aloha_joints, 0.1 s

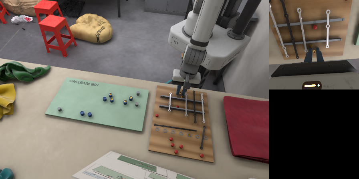R joints -30 34 136 1 10 -10, 371 177 24, 0 0 -100, 63 -78 0, 14. Torso joints 525. Base. Camera 869 408 650, -42 -47 -77, -76 65 2
[-0.516, 0.594, 2.369, 0.010, 0.180, -0.177, 0.12, 0.525, 0.000, 0.000, 0.000]

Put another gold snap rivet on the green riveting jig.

[-0.515, 0.592, 2.368, 0.010, 0.183, -0.178, 0.00, 0.525, 0.000, 0.000, 0.000]
